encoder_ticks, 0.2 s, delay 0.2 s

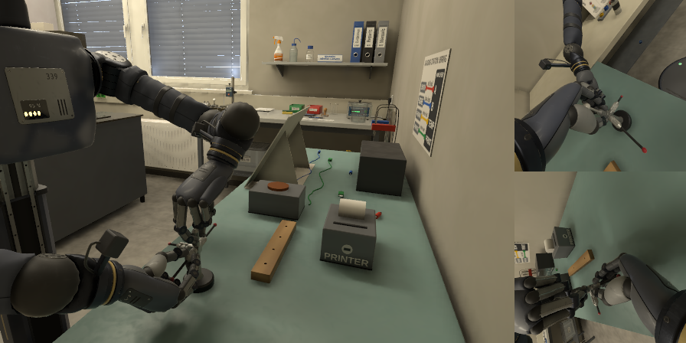R joints 55 47 -84 91 133 -23 51, 533 -46 929, -15 99 0, 70 11 -71, 3, tips 14 36 124, 24 54 125, 5 56 124, -10 43 56, -22 42 51. L joints 63 17 -61 78 89 -81 -53, 527 -11 961, 0 2 -100, 25 97 2, 7, tips 15 -36 124, 24 -57 125, 6 -58 125, -10 -43 56, -22 -42 51. Torso joints 735. Camera 853 -439 1244, -41 86 -29, 90 44 2
2672,2582,1098,3089,3566,1790,2631,3,14,36,124,24,54,125,5,56,124,-10,43,56,-22,42,51,2769,2247,1353,2937,3060,1128,1448,7,15,-36,124,24,-57,125,6,-58,125,-10,-43,56,-22,-42,51,735

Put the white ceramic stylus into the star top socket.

2668,2581,1100,3084,3568,1787,2626,0,14,49,120,22,49,123,6,52,122,-10,43,55,-22,42,51,2694,2314,1361,3176,2704,1232,2097,8,15,-36,124,24,-57,125,6,-59,125,-10,-42,56,-21,-41,51,735
